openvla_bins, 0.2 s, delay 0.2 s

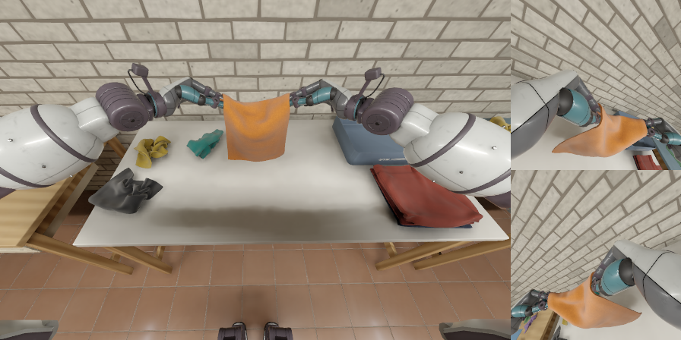R 111 -214 562, -94 10 33, 15 -75 65, 0, tips 19 50 154, 26 66 155, 9 56 80. L -109 -214 561, 92 14 37, 14 75 -64, 0, tips 17 -46 155, 26 -64 155, 9 -55 81. Base. Head 0 52. Camera 1483, 0 -62 -79

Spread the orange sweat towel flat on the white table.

128 128 128 125 129 129 0 128 128 128 128 128 128 128 128 128 128 128 128 126 128 128 0 128 128 128 128 128 128 128 128 128 128 128 128 128 128
